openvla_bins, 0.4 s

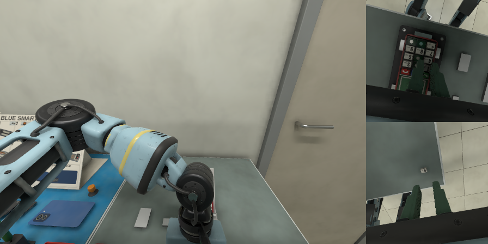R 303 310 171, 0 93 37, 100 2 -4, 22. L 22 332 247, -2 100 0, -100 -2 5, 13. Base. Head 22 22. Camera 441, 0 -93 -38

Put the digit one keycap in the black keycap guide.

128 128 128 128 128 128 50 128 128 128 128 128 128 64 128 128 128 128 128
